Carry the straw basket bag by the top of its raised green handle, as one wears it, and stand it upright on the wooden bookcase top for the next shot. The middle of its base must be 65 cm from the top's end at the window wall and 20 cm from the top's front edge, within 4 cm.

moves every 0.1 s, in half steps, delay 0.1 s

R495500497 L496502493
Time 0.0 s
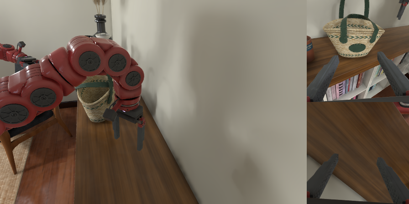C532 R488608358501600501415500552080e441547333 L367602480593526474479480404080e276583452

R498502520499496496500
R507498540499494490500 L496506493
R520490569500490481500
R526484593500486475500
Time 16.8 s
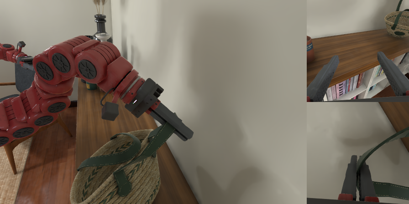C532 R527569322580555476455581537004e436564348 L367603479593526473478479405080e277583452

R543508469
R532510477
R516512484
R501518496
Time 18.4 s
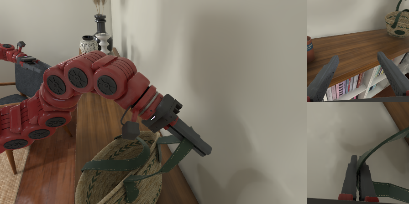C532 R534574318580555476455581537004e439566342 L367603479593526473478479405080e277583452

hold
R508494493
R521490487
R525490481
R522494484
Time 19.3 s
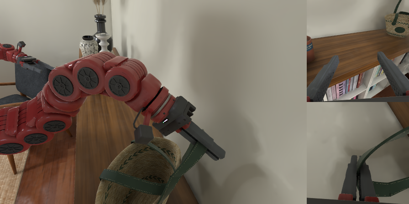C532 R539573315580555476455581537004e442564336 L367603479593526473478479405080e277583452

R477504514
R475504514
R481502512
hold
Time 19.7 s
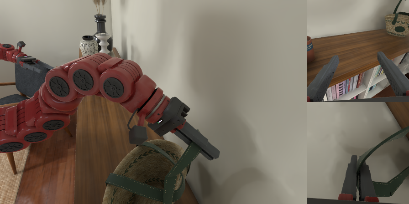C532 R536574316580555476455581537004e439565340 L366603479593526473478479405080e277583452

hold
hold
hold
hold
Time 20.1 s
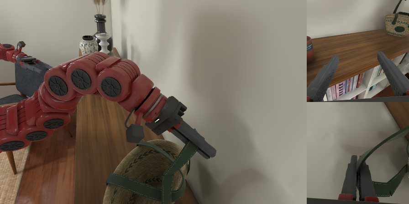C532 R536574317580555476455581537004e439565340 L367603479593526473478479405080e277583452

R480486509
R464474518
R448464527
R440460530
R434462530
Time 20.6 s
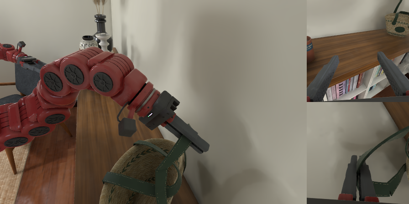C532 R530570320580555477455581537004e435564347 L367603479593526473478479405080e277583452

R435468532
R437472533
R439476532
R441480532
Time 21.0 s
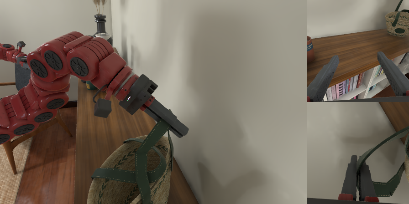C532 R519566326580555477455581537004e429561359 L367603479593526473478479405080e277583452

R445484530
R448486527
R450486527
R452484522
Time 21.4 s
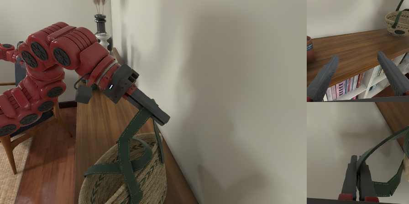C532 R510564331580555477455581537004e423559368 L367603479593526473478479405080e277583452

R455482523
R457480522
R459476522
R457476522e483494531
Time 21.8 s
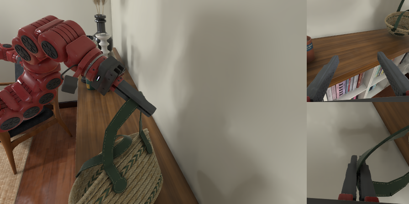C532 R502561336580555477455581537004e419557375 L367603479593526473478479405080e277583452

R457480522e482492529
R455486523
R455492523
R455494523
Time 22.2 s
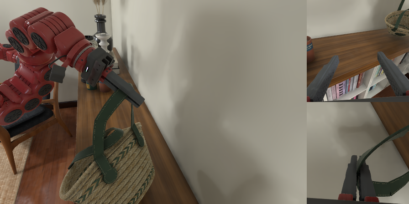C532 R495559341580555477455581537004e413554381 L367603479593526473478479405080e277583452

R457500522
R457504522
R460506519
R471512514
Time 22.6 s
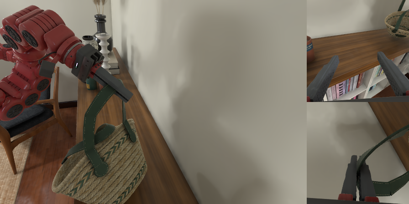C532 R488559345580555476455581537004e406555387 L367603479593526473478479405080e277583452

R485520505
R503522495
R513520487
R510512486
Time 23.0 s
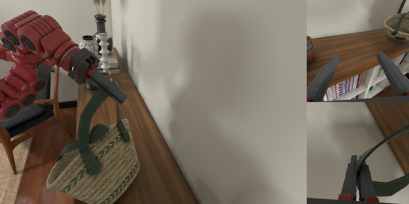C532 R487563346580555476455581537004e405558387 L367603479593526473478479405080e277583452

hold
R497500497
hold
hold
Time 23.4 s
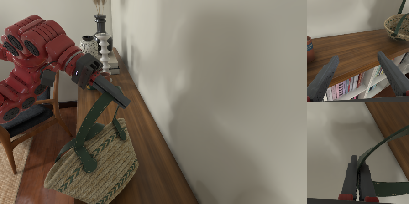C532 R489565346580555476455581537004e406559386 L367603479593526473478479405080e277583452

hold
hold
R494498496
R496500493
hold
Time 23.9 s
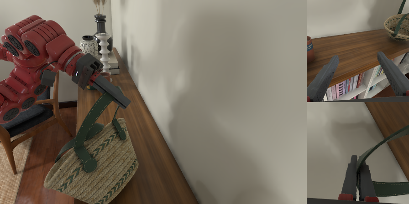C532 R489565345580555476455581537004e406559386 L367603479593526473478479405080e277583452

hold
hold
R516498484e526512483
R539500471e543514465 Le514498517
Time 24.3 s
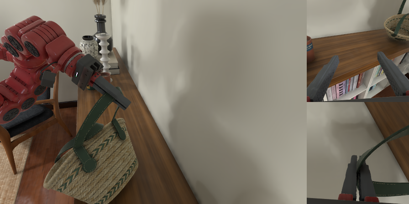C532 R489565345580555476455581537004e406559386 L367603479593526473478479405080e277583452

R560502458e565516448
R569506455e570522437 Le508494518
R573506453e575522427
R575508453
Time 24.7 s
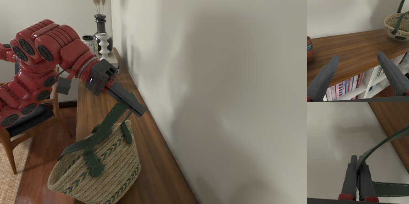C532 R502566337580555476455581537004e417560375 L367603479593526473478479405080e276583452

R574510455
R574514455
R572516456
R570516456
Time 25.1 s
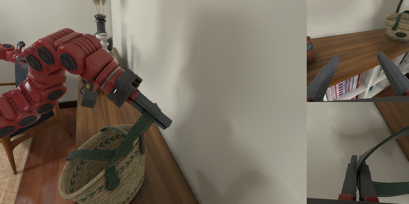C532 R517568329580555475455581537004e428563362 L367603479593526473478479405080e276583452

R566514458
R561512461
R552508464
R541508472
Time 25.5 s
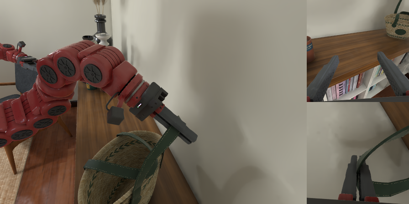C532 R528571323580555476455581537004e434564351 L367603479593526473478479405080e276583452

R525512481
R508514493
R490510503
R480504509
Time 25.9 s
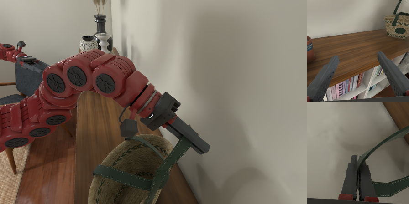C532 R532574319580555476455581538004e438566344 L367603479593526473478479405080e276583452

R480502511
hold
hold
hold
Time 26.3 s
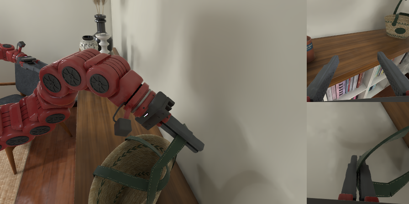C532 R530574320580555477455581538004e436567346 L367603479593526473478479405080e276583452

R490502507
R485504511498500501531
R485504511
hold
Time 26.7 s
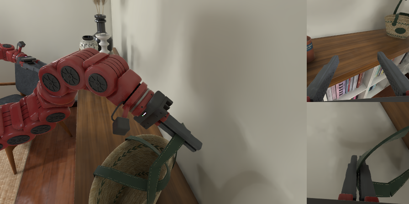C532 R529574321580555476455581537004e435567348 L366603479593526473478479405080e276583452

hold
hold
hold
R494496500
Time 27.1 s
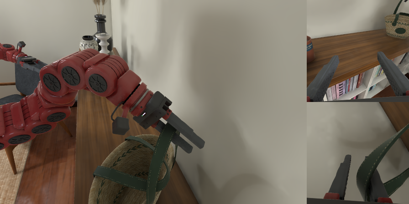C532 R529575322580555476455581537035e435567349 L367603479593526473478479405080e276583452

hold
R492494501499500498540
R477482505499500498540
R456468512500500500531e490482526
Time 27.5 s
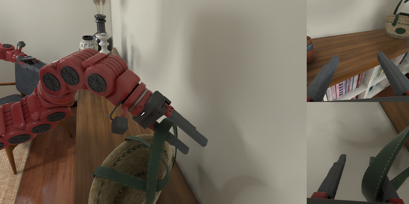C532 R528574322580555476455581537063e434567350 L367603479593526473478479405080e276583452

R437452518
R425444522498500501500
R419436522
R418436520
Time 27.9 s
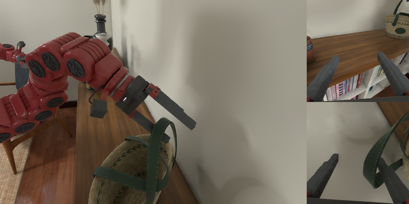C532 R516565326580555477455581537080e428560360 L366603479593526473478479405080e276583452

R426444518
R441454513
R463470508
hold
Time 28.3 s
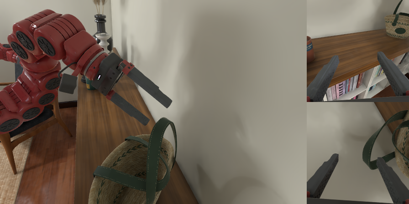C532 R505557329580555477455581537080e424554367 L367603479593526473478479405080e276583452

hold
hold
hold
hold
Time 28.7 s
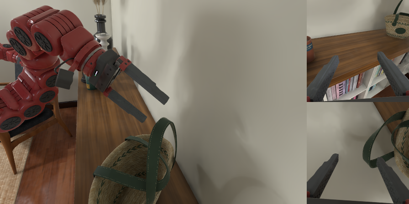C532 R505557329580555476455581537080e424554368 L367603479593526473478479405080e276583452

hold
R493496498
hold
hold
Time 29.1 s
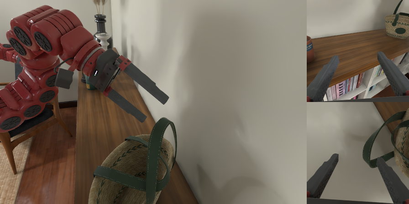C532 R505557329580555476455581537080e424553368 L367603479593526473478479405080e276583452

hold
hold
hold
hold
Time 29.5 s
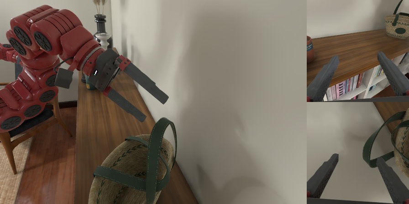C532 R505557329580555476455581537080e424553368 L367603479593526473478479405080e276583452

done
